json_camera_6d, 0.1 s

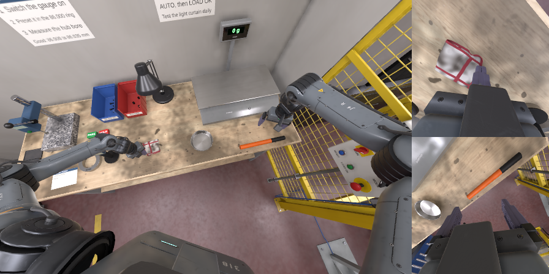R 329 -60 705, 0 36 93, 96 26 -10, 94. L -401 102 892, 12 27 96, -76 65 -9, 0. Base. Camera 903, 0 -36 -93
{"right": {"position": [0.329, -0.060, 0.705], "rotation": [0.275, -0.896, 0.349, 0.961, 0.257, -0.100], "gripper": 0.094}, "left": {"position": [-0.401, 0.102, 0.892], "rotation": [0.644, 0.712, -0.281, -0.756, 0.649, -0.087], "gripper": 0.000}, "base": [0.000, 0.000, 0.000]}

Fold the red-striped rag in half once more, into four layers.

{"right": {"position": [0.329, -0.060, 0.705], "rotation": [0.275, -0.896, 0.349, 0.961, 0.257, -0.100], "gripper": 0.094}, "left": {"position": [-0.402, 0.102, 0.896], "rotation": [0.642, 0.713, -0.281, -0.757, 0.648, -0.085], "gripper": 0.000}, "base": [0.000, 0.000, 0.000]}
